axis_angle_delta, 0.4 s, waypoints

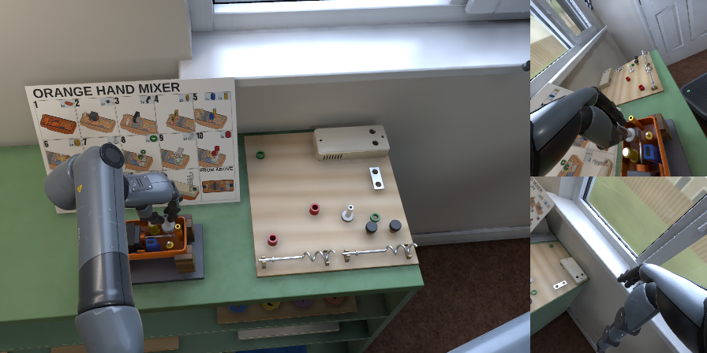R 421 -331 405, 0 0 -100, 100 0 0, 96, tips 17 -13 122, 29 106 123, 6 107 125, -18 107 121. L 581 351 151, -2 -8 -100, -10 99 -8, 3, tips 17 -35 123, 24 -54 125, 6 -55 124, -14 -43 56. Camera 104 381 1011, 48 -24 -84, -41 -91 4

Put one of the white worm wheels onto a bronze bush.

right position: 0.0 0.0 0.0; thumb: 0.0 0.0 0.0; index: 0.0 0.0 0.0
left position: 0.0 0.0 -0.5; gripper: 0.0; thumb: 0.1 -1.0 -0.3; index: -0.1 0.6 -0.2; middle: 0.0 0.4 -0.2; ring: 0.0 0.0 0.0
